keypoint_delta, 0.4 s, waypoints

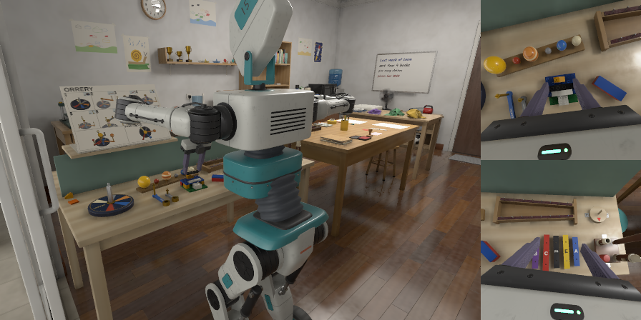R 131 337 1469, -26 87 42, 85 0 53, 106. L -227 432 1210, -23 93 30, 79 0 61, 63. Base. Camera 517, 0 30 95, 100 0 0

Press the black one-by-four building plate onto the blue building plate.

R500500500 L499502501493500493509500505 B500500500
